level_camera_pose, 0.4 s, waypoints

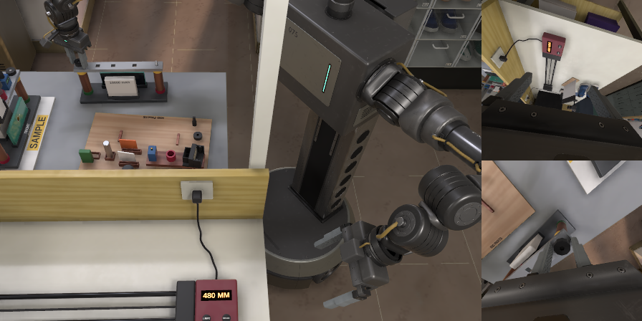R -495 1067 1157, 0 100 0, -90 0 44, 36. L 198 843 346, -57 82 -3, 5 0 -100, 110. Base. Camera 1226, 3 81 59, 100 -4 0
R376767539500600500410500544036 L550711336443582497505500400110 B500500500

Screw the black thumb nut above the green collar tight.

R376767539500600500400500506021 L550711336444583497506500400110
